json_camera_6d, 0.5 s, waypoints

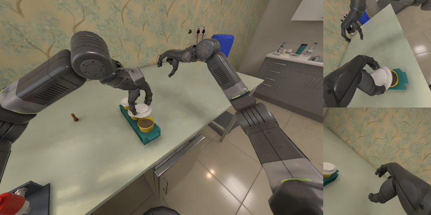R 19 -197 560, -38 46 80, -66 -74 11, 62, tips 15 9 125, 23 85 126, 6 85 125, -10 40 66, -21 39 60. L -77 -5 409, 0 77 63, -52 54 -66, 58, tips 15 -9 125, 24 -81 126, 6 -84 125, -10 -42 57, -22 -41 52. Base. Head -8 38. Camera 1429, 0 -77 -63
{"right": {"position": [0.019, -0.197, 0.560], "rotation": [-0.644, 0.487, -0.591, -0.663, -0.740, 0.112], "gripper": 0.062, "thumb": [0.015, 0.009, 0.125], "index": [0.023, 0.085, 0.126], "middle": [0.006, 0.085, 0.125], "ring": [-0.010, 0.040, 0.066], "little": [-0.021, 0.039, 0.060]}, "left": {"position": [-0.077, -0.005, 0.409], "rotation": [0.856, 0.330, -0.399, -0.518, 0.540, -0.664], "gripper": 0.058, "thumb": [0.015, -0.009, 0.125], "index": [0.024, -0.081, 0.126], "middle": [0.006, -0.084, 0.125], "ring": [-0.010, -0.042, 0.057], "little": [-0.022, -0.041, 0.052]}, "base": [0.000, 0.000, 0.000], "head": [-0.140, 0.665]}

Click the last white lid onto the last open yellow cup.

{"right": {"position": [0.018, -0.197, 0.560], "rotation": [-0.643, 0.487, -0.591, -0.663, -0.740, 0.112], "gripper": 0.062, "thumb": [0.015, 0.008, 0.125], "index": [0.023, 0.085, 0.126], "middle": [0.006, 0.086, 0.125], "ring": [-0.010, 0.039, 0.066], "little": [-0.020, 0.039, 0.060]}, "left": {"position": [-0.066, -0.008, 0.410], "rotation": [0.845, 0.340, -0.412, -0.535, 0.536, -0.653], "gripper": 0.044, "thumb": [0.015, -0.016, 0.124], "index": [0.024, -0.079, 0.125], "middle": [0.006, -0.080, 0.125], "ring": [-0.010, -0.042, 0.057], "little": [-0.021, -0.041, 0.052]}, "base": [0.000, 0.000, 0.000], "head": [-0.139, 0.665]}
